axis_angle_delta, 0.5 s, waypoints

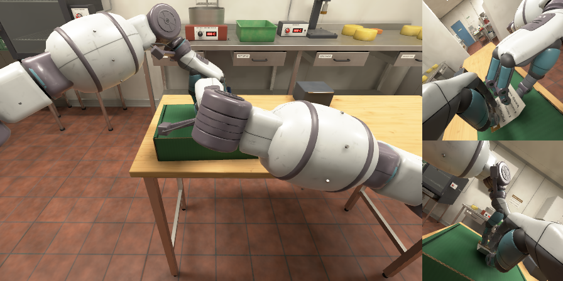R 768 11 123, 57 2 -82, 82 2 57, 15, tips 22 39 153, 30 75 154, 6 75 154. L 837 10 106, 1 0 -100, -4 100 0, 15, tips 22 -39 154, 29 -75 154, 6 -75 154. Base. Head 0 37. Camera 262 0 413, 80 0 -60, 0 -100 0

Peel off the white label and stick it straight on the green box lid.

right position: 0.0 0.0 0.0; thumb: -0.1 0.0 0.0; index: 0.0 -0.1 0.0; middle: 0.0 0.0 0.0
left position: 0.0 0.0 -0.4; rotation: -0.98 0.15 0.14 0.1; gripper: 1.5; thumb: 0.0 0.0 -0.1; index: 0.0 0.0 0.0; middle: 0.0 0.0 0.0
base: 0.0 0.0 0.0
